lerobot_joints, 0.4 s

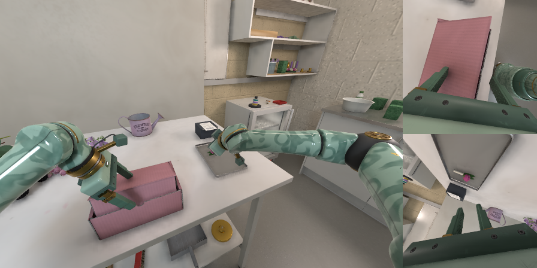R joints 100 59 -94 111 53 -75 61, 639 -318 1047, 84 -14 -52, -18 83 -52, 29. L joints 79 22 -54 96 114 -112 10, 526 24 1034, 12 -44 -89, -99 -1 -13, 95. Torso joints 295. Base. Head -24 27. Camera 167 -38 1360, 81 -37 -45, -41 -91 0
{"right_j1.pos": 99.8, "right_j2.pos": 59.2, "right_j3.pos": -94.3, "right_j4.pos": 110.7, "right_j5.pos": 53.2, "right_j6.pos": -75.0, "right_j7.pos": 60.7, "right_grip.pos": 27, "left_j1.pos": 79.2, "left_j2.pos": 21.7, "left_j3.pos": -54.0, "left_j4.pos": 96.1, "left_j5.pos": 114.1, "left_j6.pos": -112.1, "left_j7.pos": 10.4, "left_grip.pos": 87, "t1.pos": 294.5, "forward.pos": 0.0, "left.pos": 0.0, "turn_left.pos": 0.0, "pan.pos": -24.4, "tilt.pos": 26.8}

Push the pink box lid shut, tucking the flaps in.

{"right_j1.pos": 99.8, "right_j2.pos": 59.7, "right_j3.pos": -101.6, "right_j4.pos": 89.1, "right_j5.pos": 41.7, "right_j6.pos": -46.9, "right_j7.pos": 17.0, "right_grip.pos": 35, "left_j1.pos": 77.0, "left_j2.pos": 22.1, "left_j3.pos": -55.0, "left_j4.pos": 96.4, "left_j5.pos": 114.4, "left_j6.pos": -111.4, "left_j7.pos": 10.7, "left_grip.pos": 86, "t1.pos": 293.6, "forward.pos": 0.0, "left.pos": 0.2, "turn_left.pos": 0.0, "pan.pos": -24.4, "tilt.pos": 26.8}
